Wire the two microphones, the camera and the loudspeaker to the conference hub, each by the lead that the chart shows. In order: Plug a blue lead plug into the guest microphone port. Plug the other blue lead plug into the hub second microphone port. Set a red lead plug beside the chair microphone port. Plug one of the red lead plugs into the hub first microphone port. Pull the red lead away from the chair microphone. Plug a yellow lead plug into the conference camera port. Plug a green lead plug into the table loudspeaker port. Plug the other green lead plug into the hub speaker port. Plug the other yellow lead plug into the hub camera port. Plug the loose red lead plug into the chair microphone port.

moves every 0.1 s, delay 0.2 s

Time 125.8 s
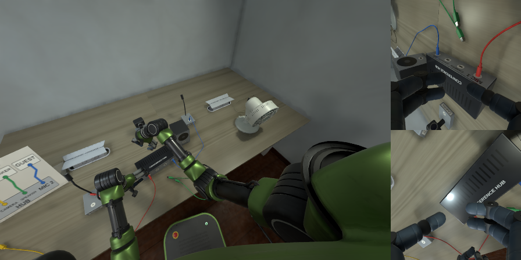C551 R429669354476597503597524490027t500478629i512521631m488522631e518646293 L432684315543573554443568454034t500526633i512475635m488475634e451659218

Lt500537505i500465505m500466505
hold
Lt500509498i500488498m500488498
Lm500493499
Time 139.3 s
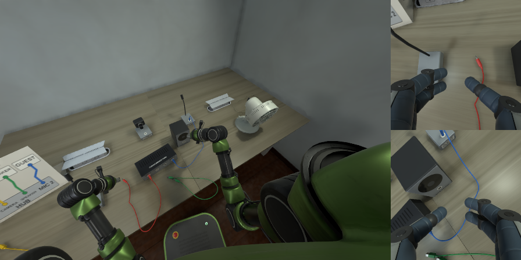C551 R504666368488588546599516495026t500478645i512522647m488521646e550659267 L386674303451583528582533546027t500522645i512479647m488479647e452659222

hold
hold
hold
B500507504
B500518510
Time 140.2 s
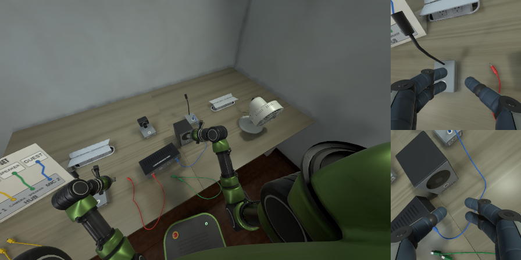C551 R502666367487588546598517495026t500478645i512522647m488521646e544659266 L383672303448580530582537545027t500522645i512479647m488479647e447659220

B499561534
L502499499 B498561534
B498558533
B499553531
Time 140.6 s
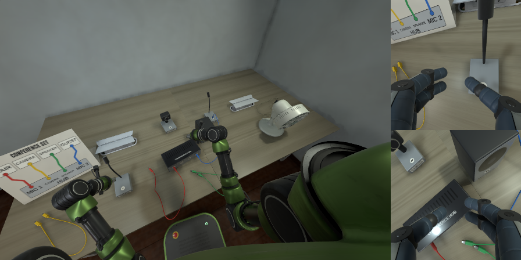C551 R504666367488588546599516495026t500478645i512522647m488521646e546659267 L384672303448580531582536545027t500522645i512479647m488479647e449659220

B499545527
B499535521
B500524513
B501511506
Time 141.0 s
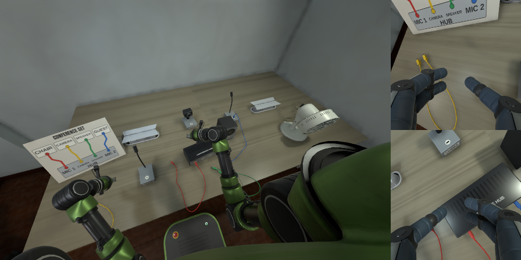C551 R505666368488588546599516495027t500478645i512522647m488521646e550659267 L385673303448580531582536545027t500522645i512479647m488479647e452659221

hold
hold
hold
hold
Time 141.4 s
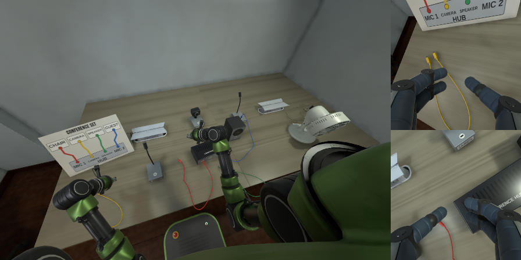C551 R505666368488588546599516495027t500478645i512522647m488521646e550659267 L385672304448580531582536545027t500522645i512479647m488479647e453659222

hold
hold
hold
hold
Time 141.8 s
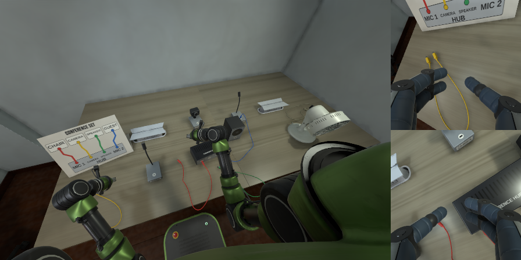C551 R504666368488588546599516495027t500478645i512522647m488521646e550659267 L384672303448580531582536545027t500522645i512479647m488479647e452659222

hold
R501503499e500504500 L501503499e500504500
R500510499e500511500 L500511499e500511500
R500520499e500519500 L500520499e500519500
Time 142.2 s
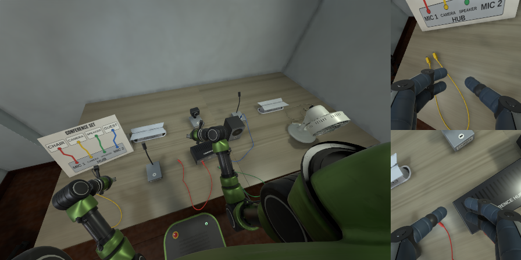C551 R504666368488588546599516495027t500478645i512522647m488521646e550659267 L384672303448580531582536545027t500522645i512479647m488479647e452660222

R500527499e500524499 L500527499e501524499
R500531499e501526498 L500530499e502525498
R501528499e500525498 L501528499e501525499
R501525499e500525500 L501525499e500525500
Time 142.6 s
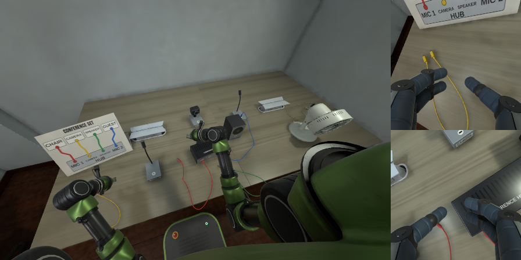C551 R504667368488588546599516495027t500478645i512522647m488521646e550661267 L384673303448580531582536545027t500522645i512479647m488479647e452660221

R501519499e499525503 L500519499e498526502
R500511499e499519504 L500511500e497519503
hold
hold
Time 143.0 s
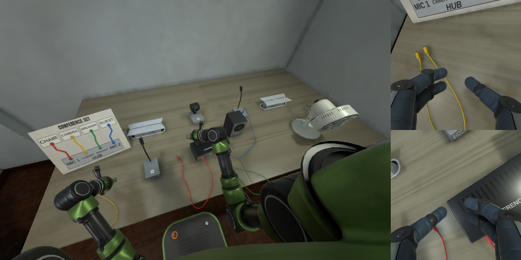C551 R504667368488588546599516495027t500478645i512522647m488521646e550660267 L384673303448580531582536545027t500522645i512479647m488479647e452660222

hold
L497498500500503503500
L493495502500507506500
L486491505499514512500
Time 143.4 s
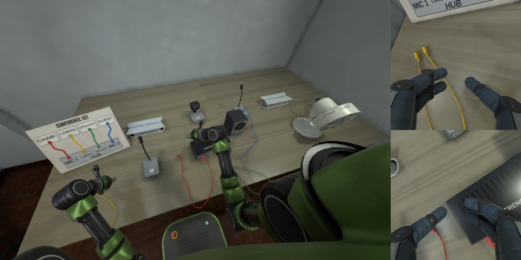C551 R504666367488588546599516495027t500478645i512522647m488521646e550659267 L384672303448579531582536545027t500522645i512479647m488479647e452659222

L480487508497520518500
L474483510495526524500
L470481511493531528500
L468483511491532531500
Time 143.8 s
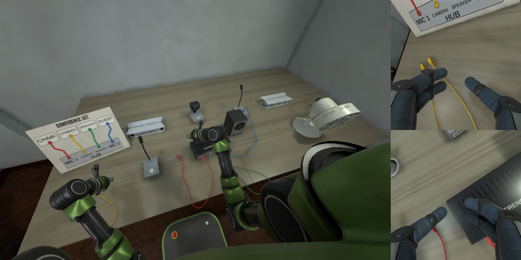C551 R504666367488588546599516495027t500478645i512522647m488521646e550659267 L378668306442571540581551528027t500522645i512479647m488479647e449660225

L468485511488533532500
L468489510484532531500
L468492509480531530500
L469498508477530527500
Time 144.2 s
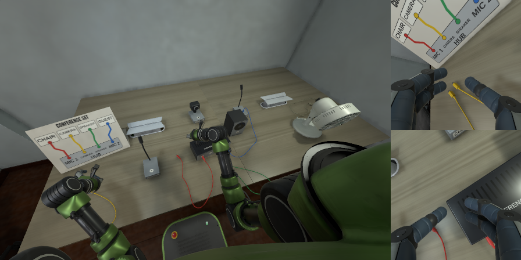C551 R504666367488588546599516495027t500478645i512522647m488521646e550659267 L367662311438554557560579491027t500522645i512479647m488479647e445660229

L469503507474530525500
L469508505471529522500
L468513504468528519500
L468518503466528515500
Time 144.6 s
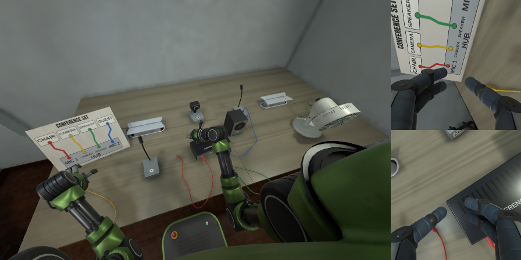C551 R504666367488588546599516495027t500478645i512522647m488521646e550659267 L355662314444551565521585451027t500522645i512479647m488479647e438659236

L467521502464527511500
L466524500462526506500
L466525499461525500500
L468526498461523494500
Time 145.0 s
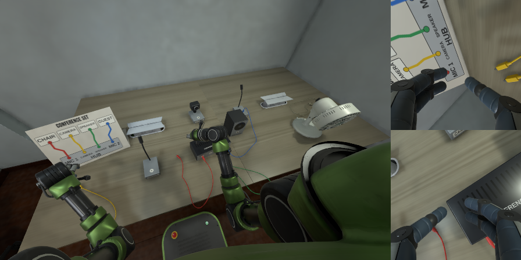C551 R504666367488588546599516495027t500478645i512522647m488521646e550659267 L343669315455569557484557419027t500522645i512479647m488479647e427656245

L470524498462521488500
L475520498464518481500
L480515497467515476500
L488508496472511473500
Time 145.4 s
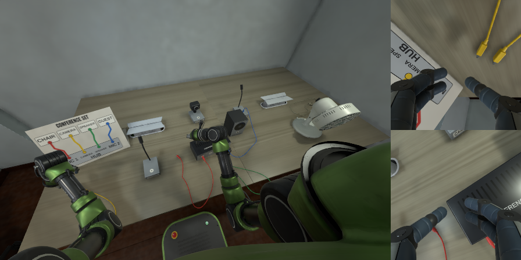C551 R504666367488588546599516495027t500478645i512522647m488521646e550659267 L332680314475593528462517409027t500522645i512479647m488479647e411647260

L494503496478507474500
L499498496484504479500
L502497496490502485500
L503497497495500492500
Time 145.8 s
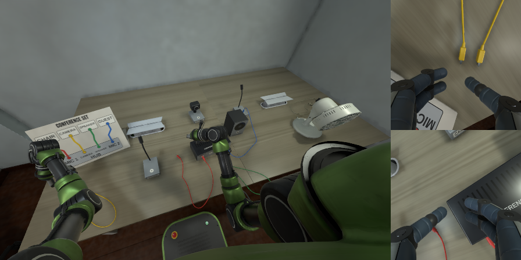C551 R504666367488588546599516495027t500478645i512522647m488521646e550659267 L328683312509600497452501412027t500522645i512479647m488479647e395630273

hold
hold
hold
L503504498501501500500
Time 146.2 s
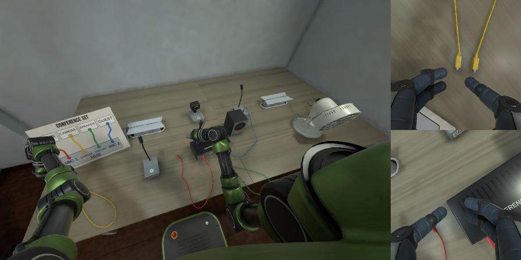C551 R504666367488588546599516495027t500478645i512522647m488521646e550659267 L329683311519598490452500412027t500522645i512479647m488479647e392626275

L505510496
L507520493501501500500
L509527491501501500500
L509529491502502500500
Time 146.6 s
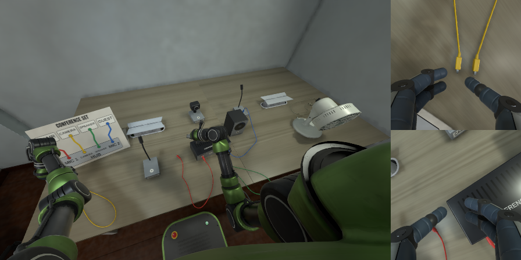C551 R504666367488588546599516495027t500478645i512522647m488521646e550659267 L330686310519598491451501413027t500522645i512479647m488479647e393628274

L508525493
L505520496
L504516497
L503512499500500500500
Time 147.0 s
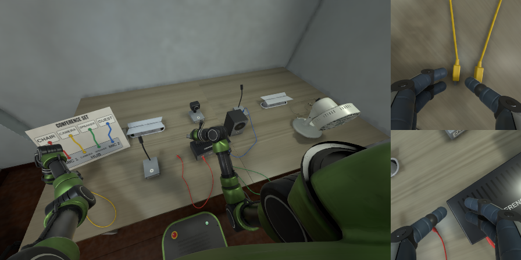C551 R504666367488588546599516495027t500478645i512522647m488521646e550659267 L332696308519598492450502414027t500522645i512479647m488479647e396632271

L502508499
hold
L501501499
hold
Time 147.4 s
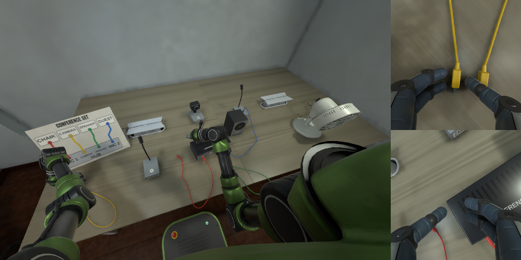C551 R504666367488588546599516495027t500478645i512522647m488521646e550659267 L333699308519598492450502414026t500522645i512479647m488479646e396631271

Lt500496500i500505500m500504500
hold
Lt500496500i500505500
Lt500496500i500505500m500504501
Lt500496500i500505500
Lt500496500i500505500m500504500
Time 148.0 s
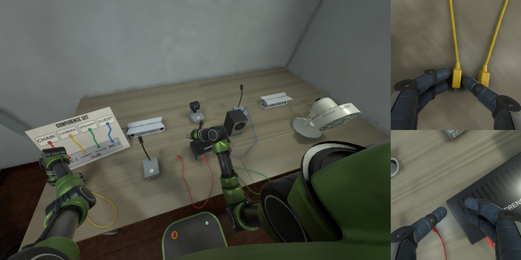C551 R504666367488588546599516495027t500478645i512522647m488521646e550659267 L332699308519598492450503414019t500518645i512484647m488482646e396632271

Lt500496500i500505500m500505500
Lt500496500i500505500m500505500
Lt500501500i500500499m500505500
Li500500499m500505500
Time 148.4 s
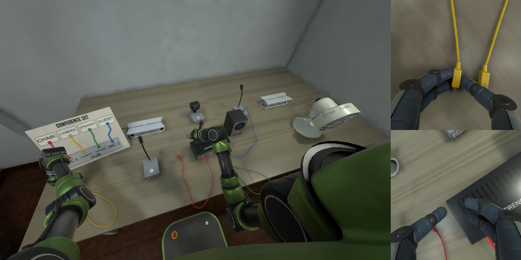C551 R504666367488588546599516495027t500478645i512522647m488521646e550659267 L332699308519598492450503414010t500514645i512488647m488485646e396632271

Lm500502500
Lt500494498i500505499m500501499
Lt500489496i500508497m500503498
Lt500487496i500510497m500506498
